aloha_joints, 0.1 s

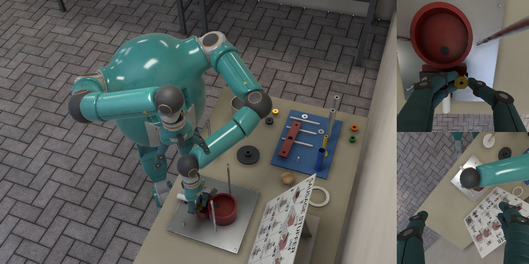R joints 134 40 -83 58 119 -109 -39, 501 -66 451, 0 0 -100, 0 100 0, 126, tips 0 -75 146, 12 74 147, -12 74 147. L joints 102 28 -87 88 -92 77 37, 455 -32 79, 6 3 -100, 70 -72 3, 15, tips 0 16 145, 12 -17 147, -12 -16 147. Torso joints 465. Base. Camera 1247 -220 1463, -61 18 -77, 38 92 -10
[1.784, 0.482, -1.522, 1.545, -1.600, 1.347, 0.639, 0.12, 0.000, 0.016, 0.145, 0.012, -0.017, 0.147, -0.012, -0.016, 0.147, 2.346, 0.706, -1.440, 1.019, 2.080, -1.908, -0.680, 1.00, 0.000, -0.075, 0.146, 0.012, 0.074, 0.147, -0.012, 0.074, 0.147, 0.465, 0.000, 0.000, 0.000]

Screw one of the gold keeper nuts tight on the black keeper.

[1.786, 0.481, -1.524, 1.549, -1.603, 1.345, 0.128, 0.00, 0.000, 0.006, 0.141, 0.012, -0.005, 0.143, -0.012, -0.006, 0.143, 2.345, 0.706, -1.440, 1.018, 2.079, -1.908, -0.681, 1.00, 0.000, -0.075, 0.146, 0.012, 0.074, 0.147, -0.012, 0.074, 0.147, 0.465, 0.000, 0.000, 0.000]
